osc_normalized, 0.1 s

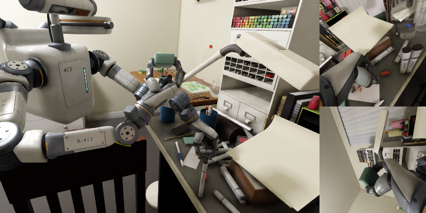R 489 -31 1157, -32 56 76, 86 50 0, 46, tips 15 15 124, 24 76 125, 6 76 126, -10 42 56, -22 42 51. L 633 54 823, 10 -23 -97, -94 -34 -1, 10, tips 16 -29 123, 16 -64 125, 6 -43 73, -10 -40 66, -22 -39 59. Camera 692 -516 1247, -37 84 -39, 91 41 3

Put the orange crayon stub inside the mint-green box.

[0.000, 0.000, 0.000, 0.000, 0.000, 0.000, 0.35, 0.000, 0.000, 0.000, 0.000, 0.000, 0.000, 0.000, 0.000, 0.000, 0.000, 0.000, 0.000, 0.000, 0.000, 0.000, 0.023, -0.052, -0.044, -0.006, 0.019, -0.005, 0.64, 0.000, 0.000, 0.000, 0.000, 0.000, 0.000, 0.000, 0.000, 0.000, 0.000, 0.000, 0.000, 0.000, 0.000, 0.000]
